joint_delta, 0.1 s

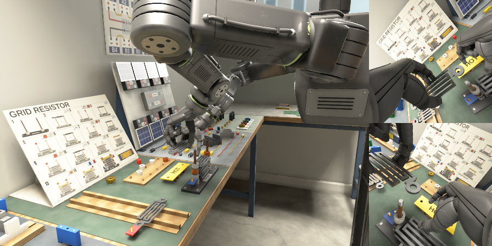R joints 79 36 -106 122 30 -56 103, 437 4 97, -7 34 -94, 98 20 0, 27, tips 12 12 105, 13 66 106, 6 37 58, -8 34 51, -18 33 47. L joints 105 38 -120 136 45 -76 108, 423 101 156, 0 2 -100, -100 0 0, 34, tips 12 -14 104, 20 -61 105, 5 -62 105, -9 -35 47, -17 -32 46. Torso joints 739. Base. Camera 133 766 378, 38 -90 -22, -92 -38 -2

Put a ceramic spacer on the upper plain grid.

R541548469404587656369501t500498500i500501500m499500504r500500502l500500501 L530331491455555494622485t502475493i499512497m500511496r500500499l501500500 B500500500
